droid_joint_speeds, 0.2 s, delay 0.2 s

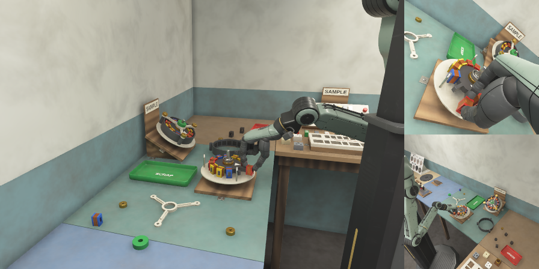R joints -85 -25 132 -25 -68 34, 181 334 98, 10 13 -99, 61 77 16, 7, tips 20 37 148, 21 74 151, 8 54 76, -13 52 67. Torso joints 714. Base. Camera -690 608 512, 94 -11 -32, -12 -99 0

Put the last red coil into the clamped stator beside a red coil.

[0.09, 0.07, -0.04, 0.06, 0.01, -0.09, 1.00, 0.000, 0.000, 0.000, 0.000, 0.000, 0.000, 0.000, 0.000, 0.000, 0.000, 0.000, 0.000, 0.000, 0.000, 0.000, 0.00]
